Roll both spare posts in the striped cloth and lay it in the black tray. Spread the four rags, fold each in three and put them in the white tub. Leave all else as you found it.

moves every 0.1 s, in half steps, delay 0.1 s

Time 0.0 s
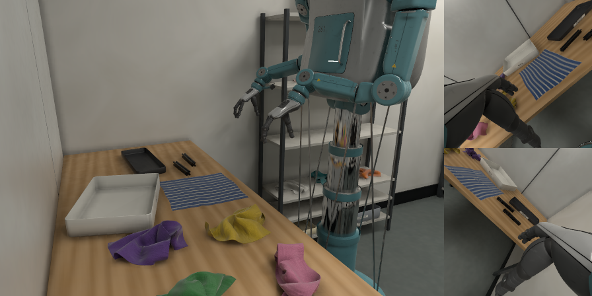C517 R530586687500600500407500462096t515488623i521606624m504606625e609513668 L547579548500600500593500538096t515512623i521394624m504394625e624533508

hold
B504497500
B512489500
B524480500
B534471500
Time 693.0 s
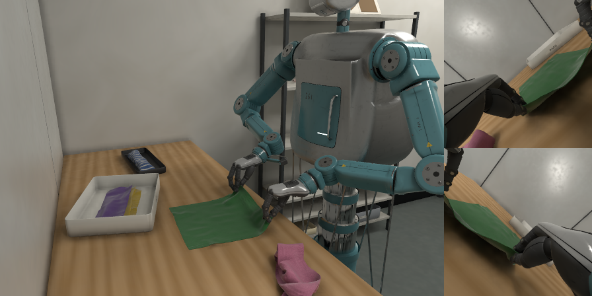C517 R509621531465591477420458457000t514542625i522548625m504548625e524564619 L530621477458590492587542525000t516459625i523449626m504454624e625575438

R514516505 L516516507
R512514505 L514514507
L508508504
hold
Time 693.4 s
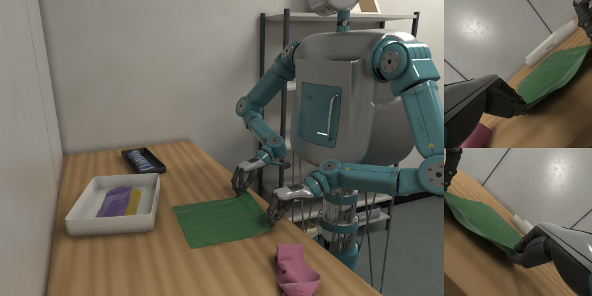C517 R511624532465591477420458457000t514542625i522548625m504548625e527566619 L533624478458591492587542525000t516459625i523449626m504454624e628575440

R500500500 L500500500
hold
hold
R502500500502500498500t504524489i497484492m500494496 L500498500500498496500t502474488i497518491m500506497
R502498500504502494500t503515494i498492496m500498498 L502498500502498492500t501483493i497511495m500501499
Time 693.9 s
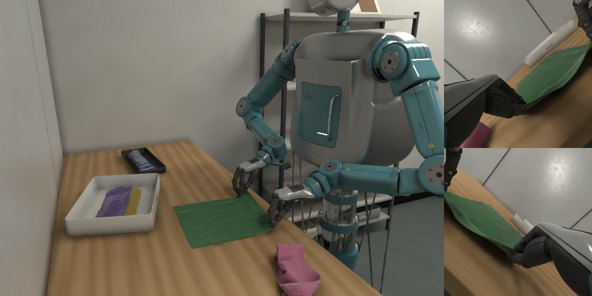C517 R512625532465591477420458457000t514542625i522548625m504548625e527566619 L534625479458591492587542525000t516459625i523449626m504454624e628575440

R502498500506504492500t502499499i499505500m500507500 L502498500501498490500t500500498i499498499m500491501
R502498500506504492500t502499500i499504500m501504501 L502498502501498490500t501500499i500500499m500494501
R502498500506502492500t502493500i500510500m501510501 L500498502501498490500t501507499i501495499m501488501
R502498500508502492500i500506500m501506501 L500498502501500488500t501504500i500498499m501493501e486498493
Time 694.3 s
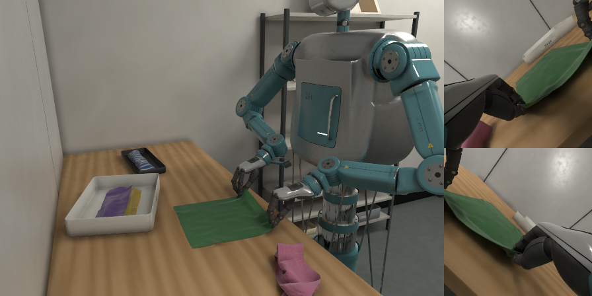C517 R513625532469593481417464457000t514541624i521553625m504552624e526566618 L534625479464593492589537527000t515459624i521446626m504449624e627575440

R500498502508504492500t501490500i500510499m500511500 L502498502501500488500t501510500i500492499m501490501
R502498500505504490500t500496500i500503500m500503500 L504498502501500490500t500504500i500496500m500497500
R502498500505502490500t500493500i500506500m500506500 L502498502501498490500t500508500i500492500m500494500
R502498500506502492500t500497500i500503500m500502500 L502498502501498490500t500503500i500497501m500498500
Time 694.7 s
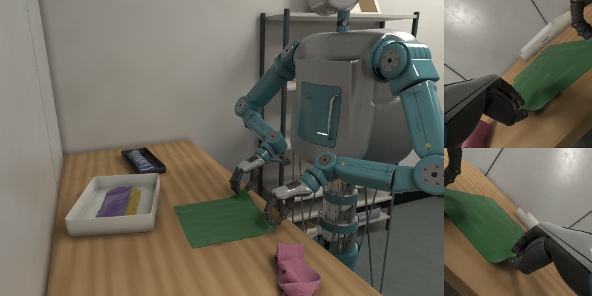C517 R513624532475596486414471458014t515533624i521562625m504562625e525565617 L535624479472596493592529527012t515467624i521440625m504439625e625575439

R502498500506504492500t500492500i500508500m500508500 L502498500501498490500t500508500i500492500m500492500
R504496502506504492500t500497500i500502500m500503500e489496491 L502496500501498490500t500503500i500497500m500497500
R506486502506504494500t500493500i500506500m500507500 L506486502502498492500t500507500i500493500m500493500
R508474504504504494500t500497500i500502500m500502500 L508474504502500494500t500502500i500498500m500498500
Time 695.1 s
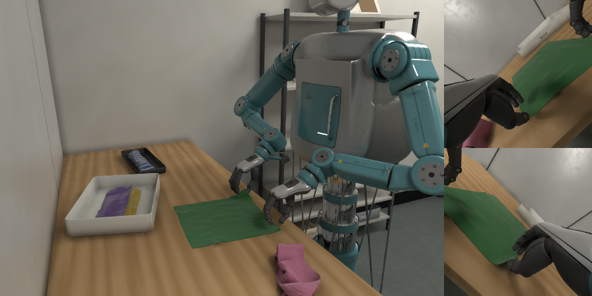C517 R514624533480598490412478459026t515527624i521567625m504567625e524565616 L536624479479598493593522529024t515473624i521434625m504433625e623576439

R510468503504504494500t500494500i500506500m500506500 L510468503502500494500t500506500i500494500m500494500
R508466504504504494500t500497500i500503500m500502500 L508466504502498494500t500503500i500498500m500498500
R504466502502504494500t500496500i500504500m500504500 L504466502502498492500t500505500i500495500m500495500
R500468500502506494500 L498468500504498492500i500498500m500498500e482498495
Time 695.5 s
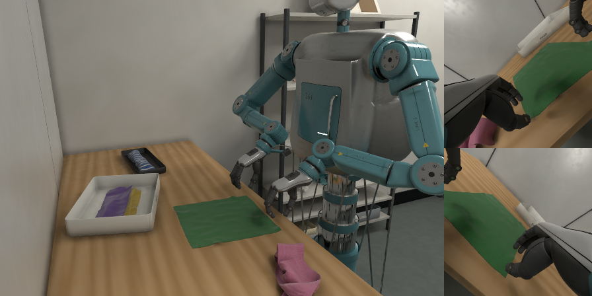C517 R516618534485599493410483461035t515522624i521572625m504572625e523564616 L538618480483598495594518530034t515478624i521429625m504428625e622575439

R488472499504506494500t500497500 L490472495504498494500i500497500m500497500e476496491
R476474495504504494500i500502500m500502500 L477476487502498494500t500502500
R460476494502504494500 L461476478502500494500
R444478493502504496500t500499500 L446478471502500494500t500502500i500499500m500499500
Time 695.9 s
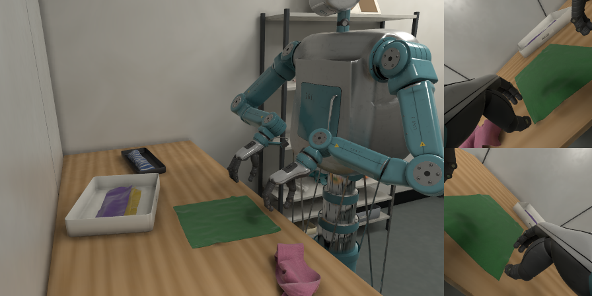C517 R514612533489599496408488464040t515519624i521574625m504574625e520562615 L536612479488599496594512531040t515481624i521426625m504425625e617575437

R431482492502504496500e470470496 L434480465502500494500
R427484488502504494500t500499500i500501500m500501500 L428484462502498494500i500499500m500499500
R427486486502504494500 L430488464502498496500
R433492485502504494500 L434492469502500496500
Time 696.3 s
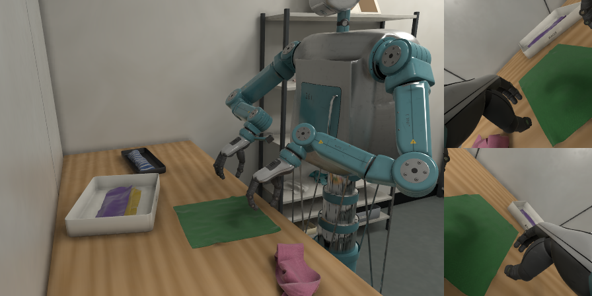C517 R503608532492600497406491466042t515518624i521576625m504576625e515557614 L525608473492600497595508531042t515482624i521425625m504425625e607573436

R439498485502502496500 L439496473502500496500
R445502485502500496500 L443502479502500496500e454486500
R449506485 L447508483
R453510484500500498500 L449510485502500498500
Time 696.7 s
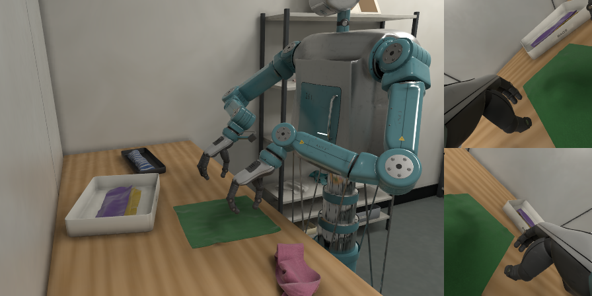C517 R488607529497600499405496468043t515518624i521576625m504576625e511554611 L510607467497600499595504532043t515482624i521424625m504424625e597571436

R457514484500500496500 L453514486502500496500
R459514486 L455514490
R463514486502500498500e489494479 L460514492500500498500
R469514488502500498500 L466514494
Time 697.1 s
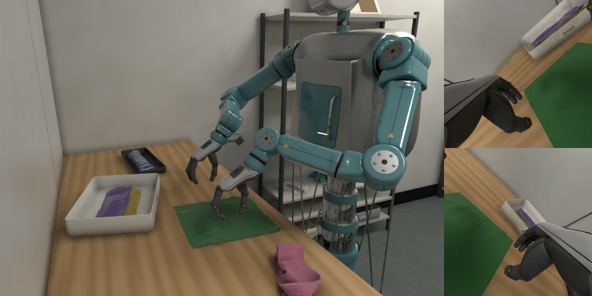C517 R479610526499600499405499468043t515518624i521576625m504576625e510553607 L500610464499600500595501532043t515482624i521424625m504424625e589570438

R482510493 L480510497
hold
L500500500500500500500
hold
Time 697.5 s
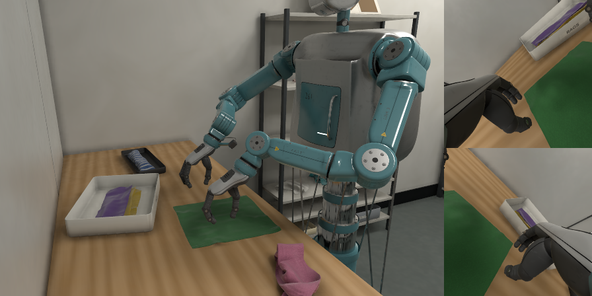C517 R475612524500600500405500468043t515518624i521576625m504576625e508553604 L496612463500600500595500532043t515482624i521424625m504424625e585569440

hold
R502512498 L498510504
R504522494 L498520508
R506530492500502500500 L499530510
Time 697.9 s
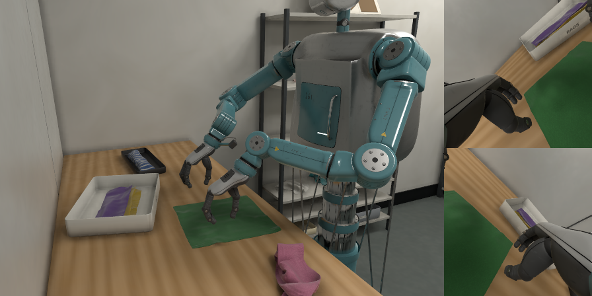C517 R475612524500600500405500468043t515518624i521576625m504576625e508553604 L496612464500600500595500532043t515482624i521424625m504424625e585569440

R506532492 L498534508
R506534494 L498534508
R502534496 L498534506500502500500
R502534496 L498534504
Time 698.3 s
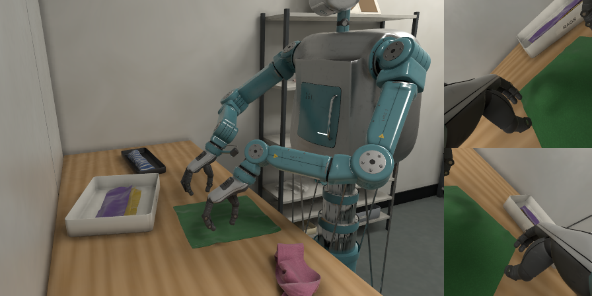C517 R476619522500600500405500469043t515518624i521576625m504576625e510556602 L495619465500600500595500532043t515482624i521424625m504424625e585571443

R502532498 L500532502
R500528500 L502528500
R500526500 L502526500
R500522500 L500522500
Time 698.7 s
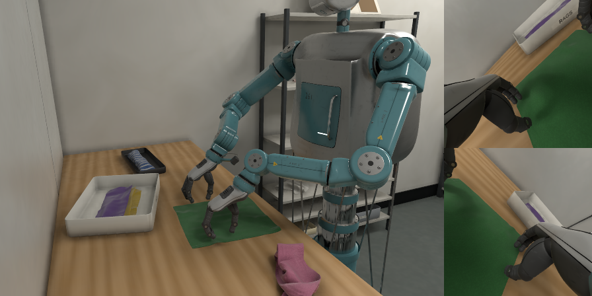C517 R476626522500600500405500468043t515518624i521576625m504576625e512559600 L495626466500600500595500531043t515482624i521424625m504424625e586572445

R500516500t500501500i500498500m500498500e500502496 L500516500t500498500i500502500m500502500
R502510500t501503500m500499500e498498498 L500508500t501496500
Rt500502500m500498500 L502506502t500498500
R504504502t501503500i500499500m500499500 Lt500496500i500502500
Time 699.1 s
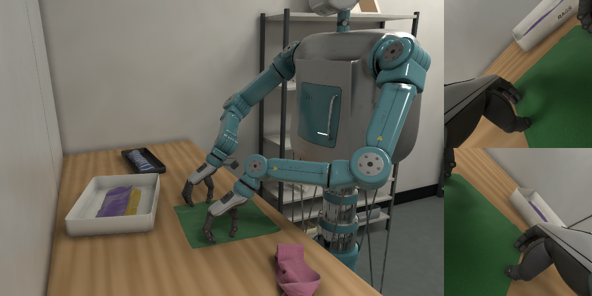C517 R476629522500600500405500468042t514518624i521575625m504575625e512560599 L495629466500600500595500531041t515481624i521425625m504425625e586573446

Rt501513498i500492499m500496499 L504504502t501488498i500508499m500504499
R504504502t502522495i499486497m500493498 Lt502479495i499514497m500508498
R504504502t503525493i499484496m500491498 L504504500t502476493i499516496m500510498
R504504502t502519495i499487497m500491499 L504504500t502482495i499513497m500509499
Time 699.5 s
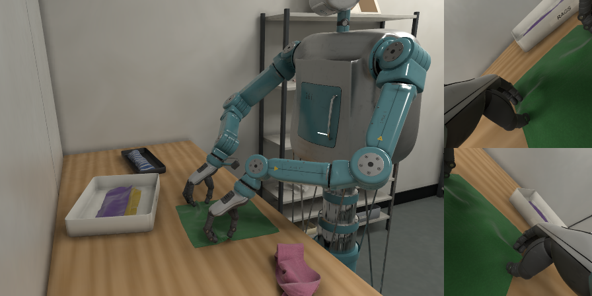C517 R477629522500600500405500468026t515529623i521568624m504572624e512560599 L495629466500600500595500531024t516470622i521433624m504429624e587573446

Ri500492498m500493499 L504502502t501490497i500508498m500506499
R502500502m500495500 L504500502t500496500i500505500m500504500
R504500502t500503500i500494499m500496500 Lt500498500i500504500m500503500
R504502502t500501501i500495500 L502502500t500499501
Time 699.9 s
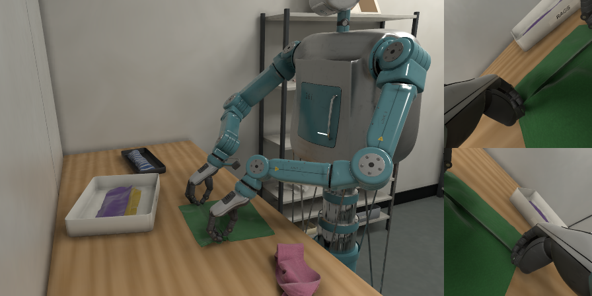C517 R477629522500600500405500468001t517545619i520559622m504562623e513560600 L496629467500600500595500531001t517456619i520442622m504438623e587573446

Rt500502500i500494499m500497500 L504502500m500502501
R502502502t500502500i500495499 Lt499500501i500503500
Ri500495499m500497500 L504502500t499499500i500504499m500502500
R504502502 Lt500498500i500505499m500502500
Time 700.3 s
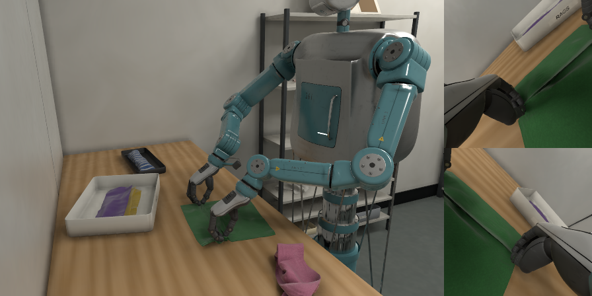C517 R478629522500600500405500468000t517544620i521558623m504559623e513560600 L497629467500600500595500531000t517457620i520442624m504441624e588574446

Rt500506499i500493498m500497500 L504502500t500495498i500506498m500503499
Rt501509497i500491497m500496499 L504502500t500492497i500508497m500504499
R502500500t501511496i499489497m500495499 L504502502t501488495i500511496m500505498
R504500502t501514494i499487495m500494498 L502500500t501486494i499512495m500505498
